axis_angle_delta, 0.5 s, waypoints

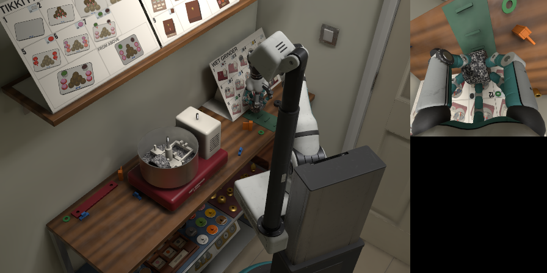R 676 -141 945, 6 -11 -99, 68 73 -4, 53, tips 0 -36 146, 30 -8 144, 19 24 145, -22 31 147, -33 -11 146. Base. Camera -821 722 2286, 68 -28 -68, -37 -93 0

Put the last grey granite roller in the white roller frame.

position: -3.4 5.0 9.7; rotation: -0.50 0.66 0.56 0.1; gripper: 3.8; thumb: 0.0 1.7 -0.7; index: -1.5 -0.4 -0.5; middle: -1.6 -0.9 -0.7; ring: 1.4 -2.4 -1.3; little: 2.4 0.8 -1.2
base: 0.0 0.0 0.0
